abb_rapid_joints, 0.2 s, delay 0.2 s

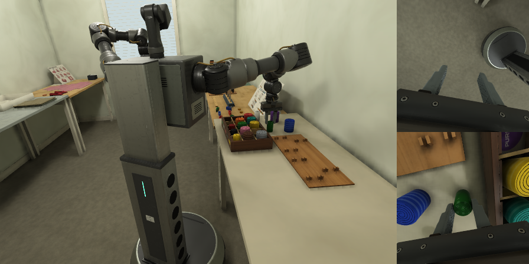R joints 104 50 -125 97 -65 6 -72, 511 -413 63, 0 0 -100, -47 88 0, 35. L joints 142 48 -129 120 -76 29 106, 436 361 292, 0 0 -100, -75 -66 0, 62. Torso joints 714. Base. Camera -768 -589 571, 81 42 -41, 43 -90 -7
T_ROB_R: MoveAbsJ [103.7,49.6,-124.9,97.4,-64.8,5.8,-71.9], vmax, fine, tool0;
T_ROB_R: g_MoveTo 34.7;
T_ROB_L: MoveAbsJ [141.9,47.7,-129.0,119.9,-75.9,29.3,105.7], vmax, fine, tool0;
T_ROB_L: g_MoveTo 61.8;
Set_torso [713.9];
Set_base [0.0,0.0,0.0];

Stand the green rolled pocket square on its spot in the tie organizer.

T_ROB_R: MoveAbsJ [110.9,49.3,-124.5,101.1,-69.5,9.8,-68.8], vmax, fine, tool0;
T_ROB_R: g_MoveTo 30.6;
T_ROB_L: MoveAbsJ [141.9,47.8,-129.0,120.0,-75.9,29.2,105.7], vmax, fine, tool0;
